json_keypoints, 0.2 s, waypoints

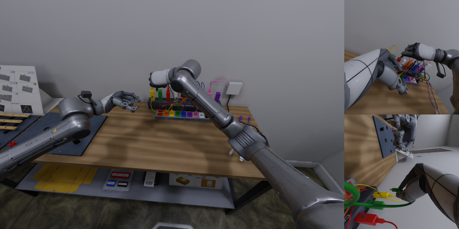R 722 132 220, 71 25 -66, -21 97 15, 0, tips 17 39 134, 17 60 135, 7 49 68, -11 47 60. L 569 188 215, 8 -94 -34, -100 -9 0, 14, tips 16 -29 122, 18 -72 123, 7 -47 80, -11 -43 72. Base. Head 4 42. Camera 138 8 556, 74 5 -67, 7 -100 0
{"right": {"points": [637.4, 101.7, 299.0, 724.5, 122.5, 218.5, 720.3, 141.8, 221.5], "thumb": [16.6, 38.8, 134.4], "index": [17.4, 59.6, 134.9], "middle": [6.7, 48.7, 67.5], "ring": [-10.9, 46.9, 60.3]}, "left": {"points": [559.0, 300.2, 256.5, 552.0, 186.4, 215.2, 586.2, 189.4, 215.3], "thumb": [16.1, -29.1, 122.5], "index": [17.6, -72.4, 123.4], "middle": [7.1, -47.0, 80.4], "ring": [-10.7, -43.4, 71.6]}, "base": [0.0, 0.0, 0.000], "head": [0.074, 0.737]}

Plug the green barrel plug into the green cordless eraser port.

{"right": {"points": [680.5, 112.6, 291.7, 766.2, 126.6, 208.3, 762.6, 146.2, 210.2], "thumb": [19.6, 62.7, 125.4], "index": [21.4, 38.7, 125.9], "middle": [6.6, 48.4, 68.2], "ring": [-10.9, 47.0, 60.3]}, "left": {"points": [559.1, 300.2, 256.5, 552.0, 186.5, 215.2, 586.3, 189.5, 215.3], "thumb": [16.2, -29.0, 122.5], "index": [17.5, -72.5, 124.2], "middle": [7.1, -47.0, 80.6], "ring": [-10.7, -43.1, 71.8]}, "head": [0.073, 0.737]}
